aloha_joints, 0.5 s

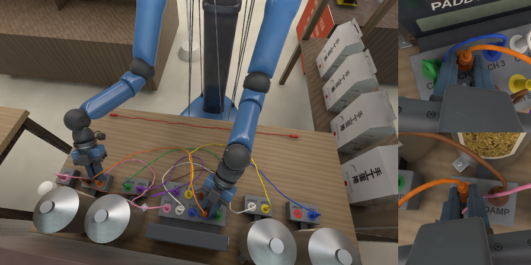R joints 22 26 79 26 -72 -40, 693 -366 863, 64 19 -75, 28 -96 0, 12. L joints -11 32 70 11 -61 -16, 745 44 871, 61 -29 -74, -44 -90 0, 21. Torso joints 632. Base. Camera 817 39 1541, -47 -8 -88, -14 99 -2
[-0.198, 0.552, 1.226, 0.192, -1.063, -0.285, 0.23, 0.389, 0.453, 1.371, 0.457, -1.253, -0.692, 0.13, 0.632, 0.000, 0.000, 0.000]

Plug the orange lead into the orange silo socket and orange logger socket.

[-0.194, 0.528, 1.302, 0.190, -1.115, -0.279, 0.21, 0.401, 0.434, 1.430, 0.457, -1.289, -0.682, 0.29, 0.632, 0.000, 0.000, 0.000]
